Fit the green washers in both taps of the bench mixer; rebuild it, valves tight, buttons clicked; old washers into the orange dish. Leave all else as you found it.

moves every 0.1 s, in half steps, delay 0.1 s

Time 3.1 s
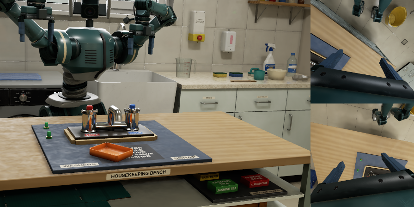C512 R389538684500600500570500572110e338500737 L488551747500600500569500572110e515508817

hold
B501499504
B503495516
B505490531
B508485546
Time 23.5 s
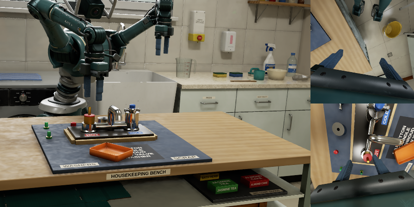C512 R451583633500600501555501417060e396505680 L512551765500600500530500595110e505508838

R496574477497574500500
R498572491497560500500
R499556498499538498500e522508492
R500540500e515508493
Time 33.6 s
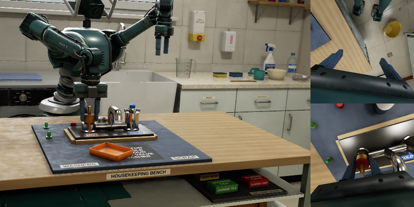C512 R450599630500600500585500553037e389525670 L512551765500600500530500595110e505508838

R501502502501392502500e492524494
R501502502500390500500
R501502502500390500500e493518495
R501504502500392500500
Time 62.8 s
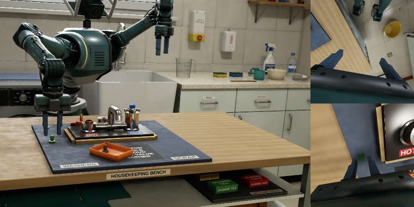C512 R424609607500600500593500537031e385534668 L512551765500600500530500595110e505508838

R500514500
hold
R500500500
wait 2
R500500500500500500468
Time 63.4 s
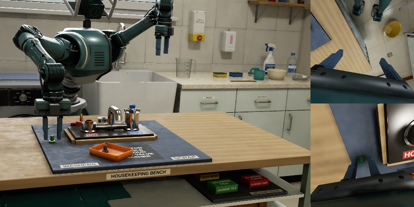C512 R423611607500600500593500537031e385534668 L512551765500600500530500595110e505508838

hold
hold
hold
hold
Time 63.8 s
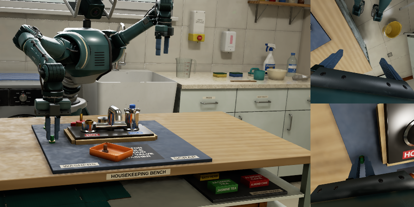C512 R424611607500600500593500537011e385534668 L512551765500600500530500595110e505508838

hold
R500496500
R500474500e504480505
R505446503
R519424516
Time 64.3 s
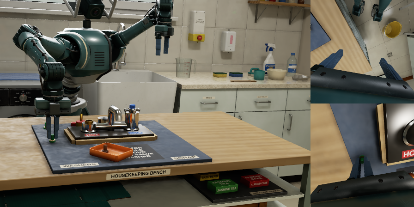C512 R424607607500600500593500537011e385531669 L512551765500600500530500595110e505508838

R534418531
R555430545
R571446558
R576458564e516464510
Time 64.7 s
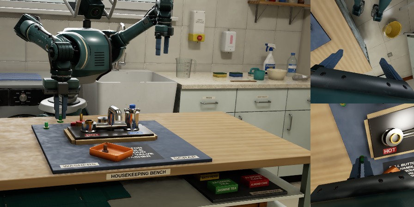C512 R433592615500600500593500537011e385522672 L512551765500600500530500595110e505508838

R575468563e521468509
R567498556e523484502
R553528544
R531542524
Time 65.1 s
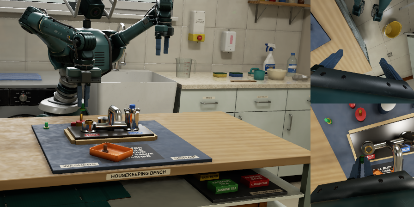C512 R448588628500600500593500537011e390518673 L512551765500600500530500595110e505508838

R511542507
R500526500
hold
hold
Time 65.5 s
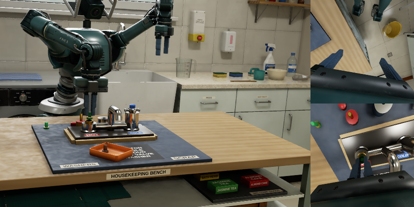C512 R450595630500600500593500537011e390520672 L512551765500600500530500595110e505508838

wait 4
R500504500
R499510498
R499514498
R502512499
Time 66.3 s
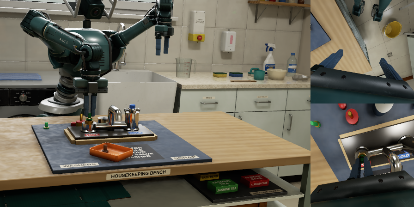C512 R450596629500600500593500537011e390521671 L512551765500600500530500595110e505508838

R500512500
R500512500
hold
hold
